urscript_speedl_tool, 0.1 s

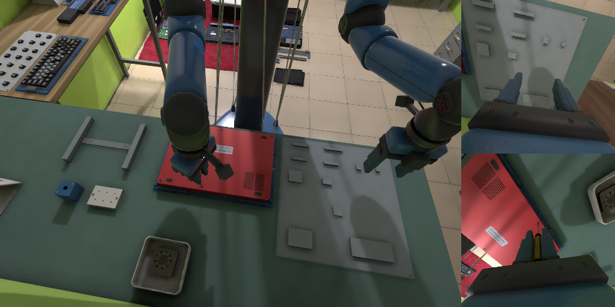R -68 533 260, 0 100 0, -52 0 -85, 18. L 368 497 263, 0 100 -1, 99 -1 -16, 63. Base. Camera 633, 1 86 52, 100 -2 0

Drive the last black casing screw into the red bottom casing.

speedl(in_tool([0.009, 0.001, -0.009, 0.00, 0.00, 2.13]), a=5) # right
rq_move(254) # right
speedl(in_tool([0.000, 0.000, 0.000, 0.00, 0.00, 0.00]), a=5) # left
rq_move(84) # left
set_base([0.000, 0.000, 0.00])
